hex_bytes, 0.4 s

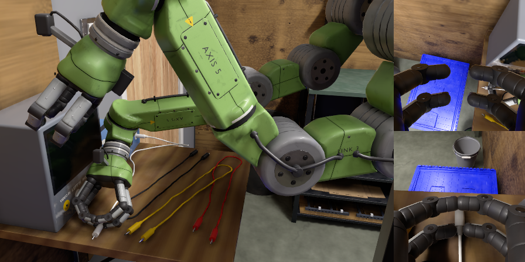R -196 448 575, -11 65 -75, -99 0 15, 0, tips 18 -6 130, 18 4 130, -18 12 131, -18 -11 131. L -202 189 460, -60 80 4, 6 -1 100, 19, tips 18 18 131, 18 -18 131, -18 -18 131, -18 18 131. Base. Camera 1324, 0 38 92, 100 -1 0

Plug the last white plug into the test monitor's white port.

95C7E169E612804989FFF800800800800800800800800800800800800800800800800800800D85800800800800800800800800800800800800800800800
